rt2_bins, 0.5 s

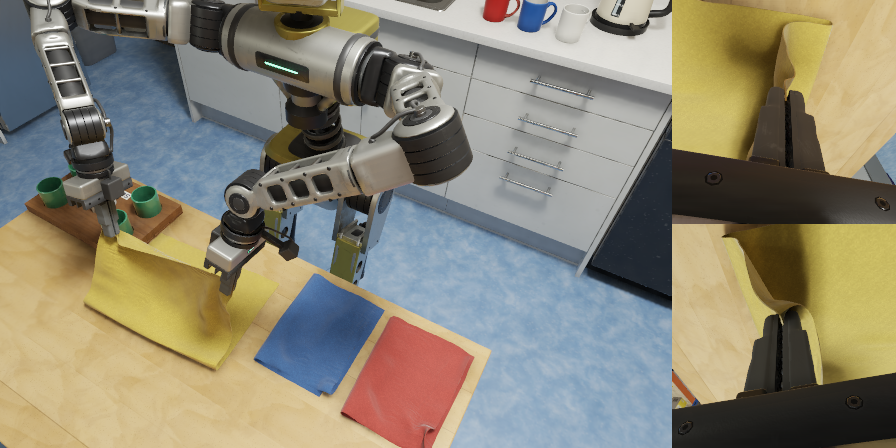R 438 -196 954, 23 16 -96, -97 -6 -25, 2. L 429 86 956, 24 -18 -95, 97 6 24, 2. Base. Camera 807 524 1691, -60 -35 -72, -51 86 1

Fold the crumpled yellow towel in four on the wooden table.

0 86 125 89 117 114 126 255 82 123 89 135 114 131 255 128 128 128
